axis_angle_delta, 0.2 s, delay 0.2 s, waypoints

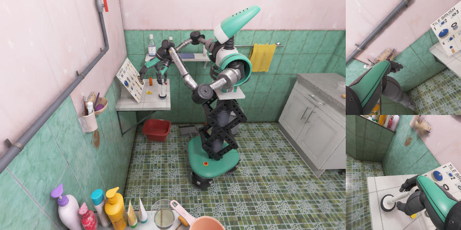R 483 -171 975, -1 3 -100, 69 73 2, 27, tips 15 26 124, 24 68 125, 6 68 125, -10 40 66, -21 39 59. L 538 204 1195, 0 0 -100, -100 0 0, 96, tips 15 12 123, 21 -106 124, 4 -106 125, -13 -107 122, -28 -104 102. Base. Camera 435 1240 1660, -2 -81 -59, -100 2 1

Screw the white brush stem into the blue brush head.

right position: 0.1 -0.3 -0.1; rotation: -0.01 0.00 1.00 40.0; gripper: 2.7; thumb: 0.0 0.0 0.0; index: 0.0 0.0 0.0; middle: 0.0 0.1 0.0; ring: 0.0 0.0 0.0; little: 0.0 0.0 0.0
left position: 0.0 -0.1 0.0; rotation: 0.58 -0.80 0.14 0.1
base: 0.0 0.0 0.0
